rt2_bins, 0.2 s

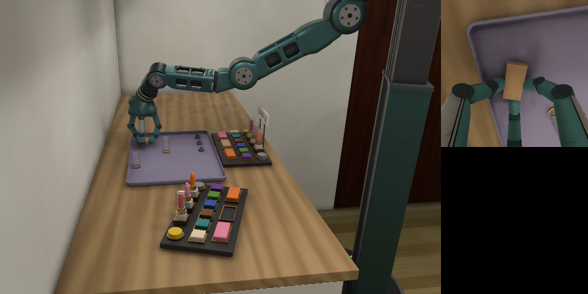R 684 142 23, 0 0 -100, -98 20 0, 28, tips 0 -24 152, 19 11 152, -18 10 151. Base. Camera 90 1280 510, 25 -89 -37, -96 -28 2

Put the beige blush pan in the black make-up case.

0 128 128 147 128 128 128 231 128 128 128 128 128 128 128 128 128 128 128 128
